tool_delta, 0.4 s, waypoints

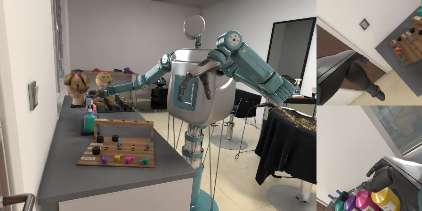R -450 310 1416, 9 13 -99, -100 2 -9, 11, tips 15 29 125, 16 65 125, 6 44 75. L 139 138 723, 0 100 0, 93 0 36, 96, tips 15 12 123, 21 -106 124, 4 -106 125. Base. Camera 476, 1 24 97, 100 -6 0

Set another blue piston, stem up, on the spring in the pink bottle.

R531448560515480491492t500507498i500495499m500499499 L500500500
